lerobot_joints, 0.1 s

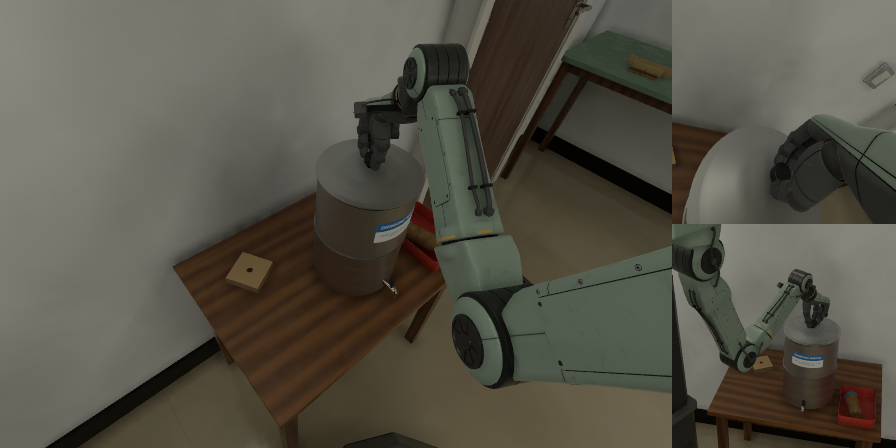R joints 1 14 108 0 -85 0, 649 5 991, -1 0 -100, 100 -3 -1, 23, tips 19 35 149, 31 76 150, 9 77 150, -14 52 68. Torso joints 744. Base. Camera 101 247 1434, 64 -21 -74, -23 -97 7
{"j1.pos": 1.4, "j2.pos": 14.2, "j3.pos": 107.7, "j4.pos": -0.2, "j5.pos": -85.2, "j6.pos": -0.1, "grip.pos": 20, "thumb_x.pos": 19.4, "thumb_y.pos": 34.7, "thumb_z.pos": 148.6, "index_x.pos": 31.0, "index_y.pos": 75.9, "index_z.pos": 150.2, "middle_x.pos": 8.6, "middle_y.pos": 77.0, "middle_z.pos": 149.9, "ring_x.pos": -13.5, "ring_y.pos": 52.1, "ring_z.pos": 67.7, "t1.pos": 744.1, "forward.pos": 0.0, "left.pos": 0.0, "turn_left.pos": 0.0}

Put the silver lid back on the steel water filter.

{"j1.pos": 1.4, "j2.pos": 13.9, "j3.pos": 107.1, "j4.pos": -0.2, "j5.pos": -84.2, "j6.pos": 0.0, "grip.pos": 7, "thumb_x.pos": 24.3, "thumb_y.pos": 73.4, "thumb_z.pos": 132.6, "index_x.pos": 27.5, "index_y.pos": 54.9, "index_z.pos": 142.2, "middle_x.pos": 7.5, "middle_y.pos": 58.1, "middle_z.pos": 141.7, "ring_x.pos": -13.5, "ring_y.pos": 52.2, "ring_z.pos": 67.7, "t1.pos": 744.1, "forward.pos": 0.0, "left.pos": 0.0, "turn_left.pos": 0.0}
